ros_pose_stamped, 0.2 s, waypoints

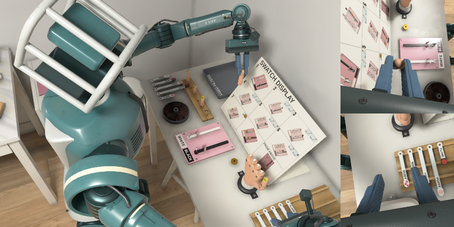R 535 -251 973, -12 52 -84, 98 22 0, 44. L 540 271 1085, 0 -55 -83, -100 1 0, 15. Base. Camera 147 -567 1930, 9 62 -78, 99 -14 0
right_pose: {position: {x: 0.5349, y: -0.2512, z: 0.9729}, orientation: {x: -0.601, y: -0.749, z: -0.173, w: 0.219}}
right_gripper: {position: 0.0436}
left_pose: {position: {x: 0.5400, y: 0.2709, z: 1.0851}, orientation: {x: 0.673, y: -0.681, z: 0.205, w: 0.204}}
left_gripper: {position: 0.0147}
base: {forward: 0.0000, left: 0.0000, turn_left: 0.000}

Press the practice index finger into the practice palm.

right_pose: {position: {x: 0.5349, y: -0.2512, z: 0.9727}, orientation: {x: -0.601, y: -0.749, z: -0.173, w: 0.219}}
left_pose: {position: {x: 0.5560, y: 0.2242, z: 1.0980}, orientation: {x: 0.697, y: -0.656, z: 0.213, w: 0.196}}
left_gripper: {position: 0.0004}
base: {forward: -0.0001, left: 0.0001, turn_left: 0.000}
